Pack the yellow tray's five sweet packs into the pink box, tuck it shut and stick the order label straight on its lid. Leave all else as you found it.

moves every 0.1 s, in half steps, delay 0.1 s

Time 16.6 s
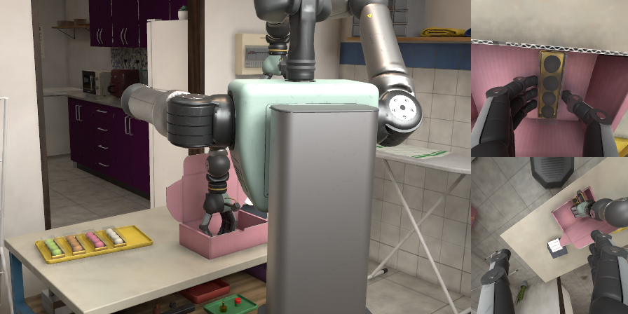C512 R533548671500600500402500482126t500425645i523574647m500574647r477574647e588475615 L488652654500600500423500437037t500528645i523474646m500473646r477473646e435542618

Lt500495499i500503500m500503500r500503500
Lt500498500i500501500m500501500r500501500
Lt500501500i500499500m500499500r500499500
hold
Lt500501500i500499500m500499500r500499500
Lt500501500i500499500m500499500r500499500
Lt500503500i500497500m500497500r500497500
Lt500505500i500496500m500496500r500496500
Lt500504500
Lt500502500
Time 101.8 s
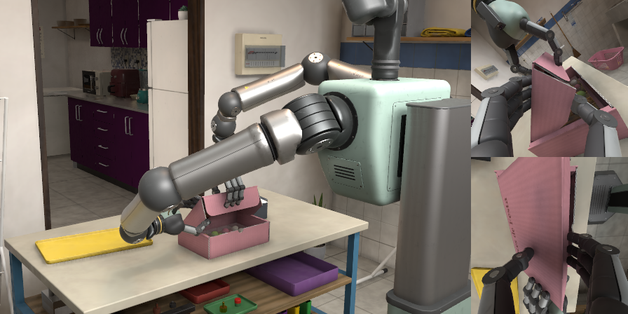C512 R493623656502600498566497425052t500465645i523535646m500535647r477535646e563521658 L475629642575499566549567445051t500535644i523467647m500467646r477466647e462581532

Ri500496500r500497500
Ri500496500m500496500r500497500
Rt500503500i500498500m500498500r500498500 Lt500492499i500503499m500504499r500505499
Rt500506499i500498500m500497500r500497500 Lt500497500i500501500m500501500r500502500
R504502502503500504500t500508499i500497500m500496500 Lt500501500i500500501m500499500r500499500
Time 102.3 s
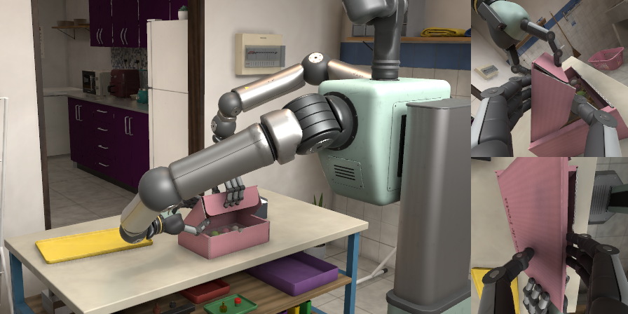C512 R493623656501600498566498425049t500467645i523534646m500534647r477533646e563521658 L475629642575499566549567445052t500535645i523466647m500466646r477466647e462581532

R504504500504500505500t500505499m500497500 L502498496i500499500
R507504499t500502500i500498500m500498500r500499500 L500498496t500501500m500499500r500499500
R507506499505500503500t500501500i500499500m500499500 L494498490i500499500m500499500r500499500
R506508497506500506500t500500499i500500501m500500499 L485498482t500502500i500497500m500497500r500497500
R509514496t500499500m500501500r500501500 L473500474t500506500i500493500m500494500r500494500
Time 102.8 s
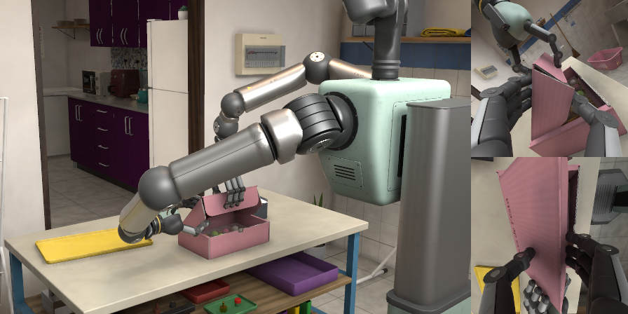C512 R494624655497600503566504425050t500466644i523534647m500534646r477533646e564520660 L472629639576499565549567444059t500540645i523464647m500464646r477463647e461580532

R510520494502500501500 L464498469t500510500i500490500m500491500r500491500
R513526493507500504500t500502500i500498499m500499500r500499500 L459494466t500513499i500488500m500489500r500489500
R514528492511500508500t500505500i500495499m500496500r500496500 L458492464t500511500i500489500m500489500r500490500
R514530492513500509500t500504500 L462488466t500506500
R513530493513500509500m500495499 L468486471t500502500
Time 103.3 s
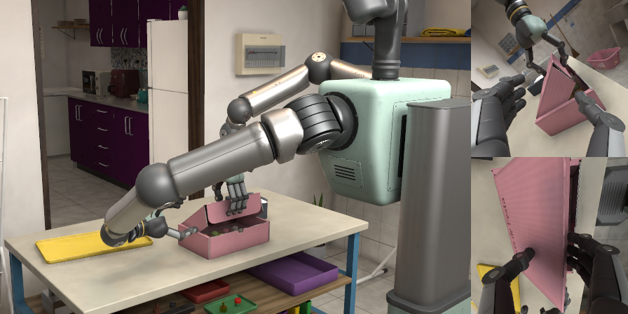C512 R496630653490599511565515426050t500467644i523536647m500535647r477535647e566521662 L461627629575500566549567444086t500553645i523450647m500450647r477450647e460577529

R513530493510500510500i500495499 L479488480
R512530495510500510500r500496499 L487490486
R511530497513500509500 L494492494
R509528496511500508500
R506520497506500506500m500497500
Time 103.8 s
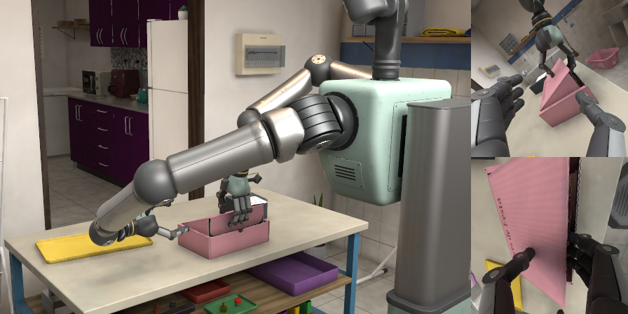C512 R497636651481596522563529428049t500467644i523535647m500534646r477534647e565523662 L458625626576500566549567444086t500553645i523449647m500449647r477450647e460576528

Rt500503500i500497499
Rt500502500
Rr500498500
Rt500502500i500498500m500498500
R504504500496500495500t500501500i500499500m500499500r500499500
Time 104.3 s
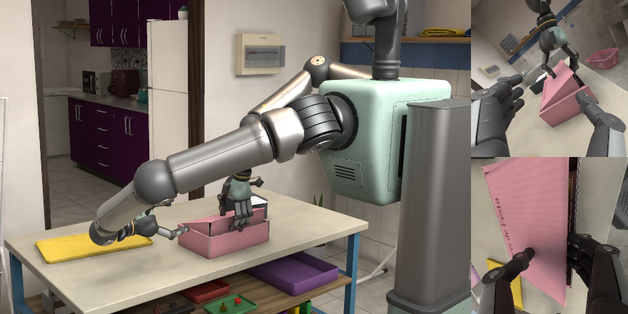C512 R498636651479595523563531429050t500466644i523535646m500535647r477534647e565523662 L458625627576500565549567444086t500553645i523449647m500449647r477450647e460576528

R508504498492500493500t500501500i500501500m500501500r500500499
R510506494492500493500t500501500r500500499
R510506494492500493500t500501500r500501500e494504494
R510504494490500490500t500501500i500500499m500500499
R507504495482500483500t500501500i500501500m500501500r500501500
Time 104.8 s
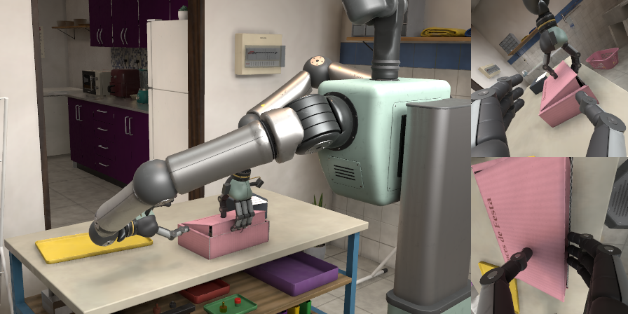C512 R499637649485597517565522427057t500462645i523536646m500536647r477537647e565523663 L458625627576500565549567444086t500553645i523449647m500449647r477450647e460576527

R507508495476500478500i500501500m500501500
R505508498474500477500
R504508500473500478500t500504499i500499500
R502508501475500479500e480542487
R502508501477500480500t500505499e475548479
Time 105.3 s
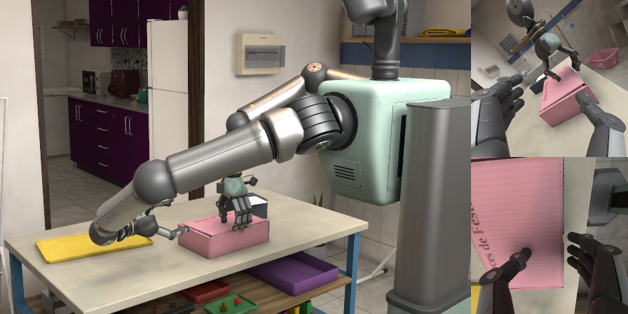C512 R499639649507600493566490425057t500462644i523537646m500537647r477537646e562530661 L458625627576500565549567444086t500553645i523449647m500449647r477450647e460576527

R503508499479500484500
R505508498483500486500
R506512497486500488500
R504500497503500504500t500502501
R506500497
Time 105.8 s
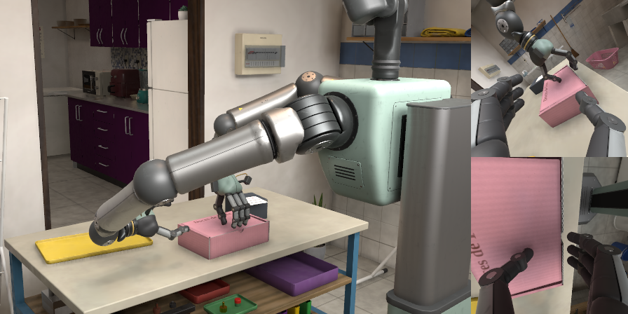C512 R499639649510599488565484426054t500465643i523537646m500537647r477537646e560534659 L458626627576500565549567444086t500553645i523449647m500449647r477450647e460576527

Rt500499501
Rt500497501
Rt500496501
Rt500496501
R503494499500500500500t500495501
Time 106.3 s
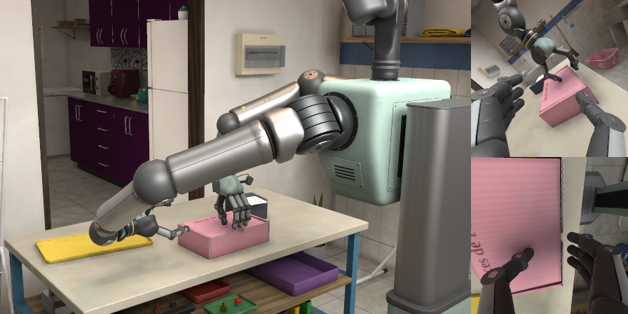C512 R499639649510599487565483426055t500464644i523537646m500537647r477537646e561534660 L458625626576500565549567444086t500553645i523449647m500449647r477450647e460576527

R503482499
R504466500
R504448500t500499500
R503440499t500501500
R504444497t500501500
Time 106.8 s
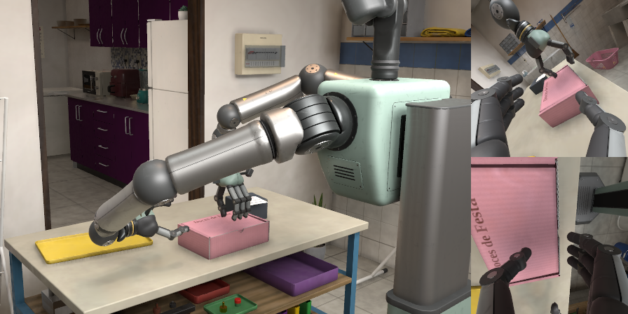C512 R499627649510599487565484426058t500461645i523537646m500537647r477537646e562527660 L458625627576500565549567444086t500553645i523449647m500449647r477450647e460576527

R505458498
R504478500
hold
hold
R510500507502510505500t500501500m500499500r500499500 L504498505508500511500t500496500m500501500r500501500
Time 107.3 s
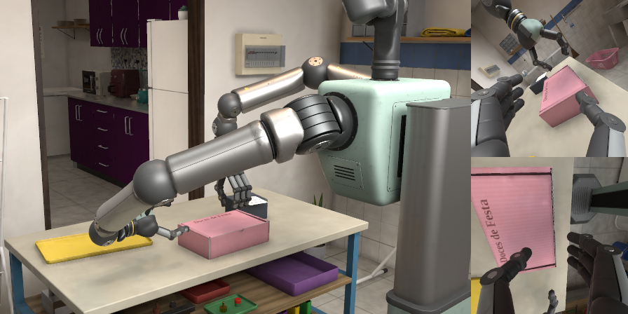C512 R499623650510599487565483426058t500461645i523537646m500537647r477537646e563524660 L458625627576500565549567444086t500553645i523449647m500449647r477450647e460576527

R518500512504522514500t500505500i500496500m500496500r500496500 L507498508519502524500t500493500i500504500m500505500r500504500
R523500517503538524500t500508500i500492500m500492500r500492500 L509496509531504540500r500505500
R524500518499550531500t500511500i500489500m500490500r500490500e587516586 L508496511542506552500t500497500i500504500m500505500r500505500
R530500523495558534500t500508500i500493500m500493500r500493500e600522584 L508496511547510560500i500504500m500505500r500505500
R533502527493560533500t500504499i500499500m500498500r500498500 L506498510549514561500t500499500i500504500m500505500r500505500
